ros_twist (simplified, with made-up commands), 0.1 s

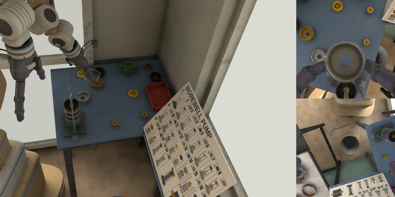R 339 -66 443, 0 0 -100, 0 100 0, 126, tips 0 -74 146, 0 74 147. L 411 225 252, 29 24 -93, 67 -74 1, 51, tips 0 33 146, 0 -34 146. Base. Camera 649 -576 1080, -1 67 -75, 98 14 11

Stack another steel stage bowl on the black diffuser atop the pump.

right_twist: {linear: {x: 0.000, y: 0.000, z: 0.000}, angular: {x: 0.00, y: 0.00, z: 0.00}}
right_gripper: {position: 0.126}
right_thumb: {thumb_x: 0.000, thumb_y: 0.000, thumb_z: 0.000}
right_index: {index_x: 0.000, index_y: 0.000, index_z: 0.000}
left_twist: {linear: {x: -0.175, y: -0.127, z: 0.087}, angular: {x: 0.00, y: 0.01, z: -0.41}}
left_gripper: {position: 0.036}
left_thumb: {thumb_x: 0.000, thumb_y: 0.000, thumb_z: 0.000}
left_index: {index_x: 0.000, index_y: 0.000, index_z: 0.000}
cmd_vel: {linear: {x: 0.000, y: 0.000}, angular: {z: 0.00}}
